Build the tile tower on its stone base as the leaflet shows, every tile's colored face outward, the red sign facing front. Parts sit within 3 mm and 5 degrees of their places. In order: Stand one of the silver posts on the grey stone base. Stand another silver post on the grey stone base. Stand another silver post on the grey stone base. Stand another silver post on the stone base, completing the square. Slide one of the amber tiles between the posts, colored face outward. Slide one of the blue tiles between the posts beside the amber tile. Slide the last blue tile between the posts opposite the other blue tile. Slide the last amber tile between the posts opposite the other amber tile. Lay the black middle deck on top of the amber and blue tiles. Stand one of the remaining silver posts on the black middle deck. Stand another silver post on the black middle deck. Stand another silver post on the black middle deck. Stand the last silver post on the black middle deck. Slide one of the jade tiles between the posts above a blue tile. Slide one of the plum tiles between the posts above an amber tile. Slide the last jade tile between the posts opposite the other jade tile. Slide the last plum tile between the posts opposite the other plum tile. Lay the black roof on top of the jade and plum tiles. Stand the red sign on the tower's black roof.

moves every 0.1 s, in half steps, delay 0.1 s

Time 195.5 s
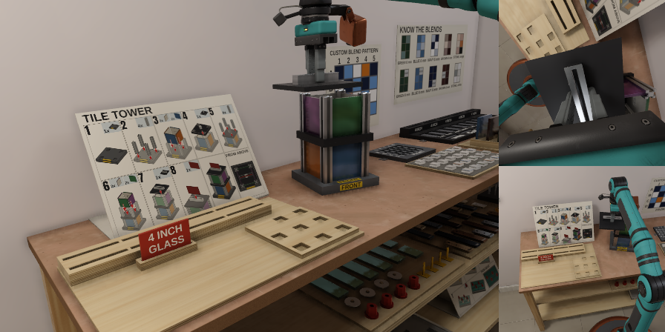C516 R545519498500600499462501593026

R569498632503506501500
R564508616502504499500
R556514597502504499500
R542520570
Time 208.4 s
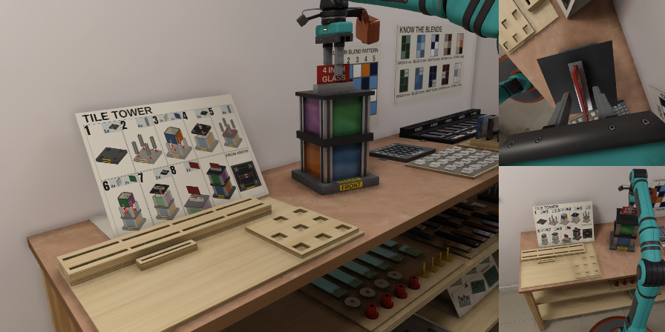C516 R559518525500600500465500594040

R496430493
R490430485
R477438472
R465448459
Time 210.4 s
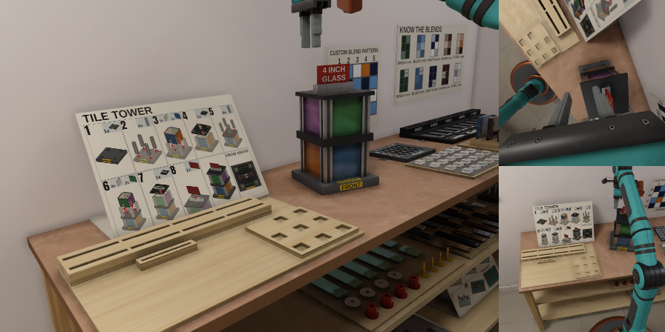C516 R541500501500600500465500594040

hold
hold
hold
hold
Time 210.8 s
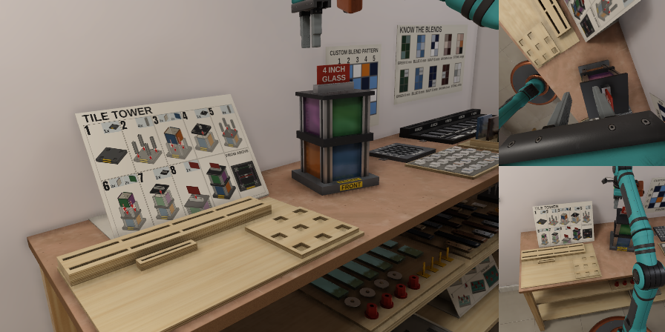C516 R541500501500600500465500594040

done
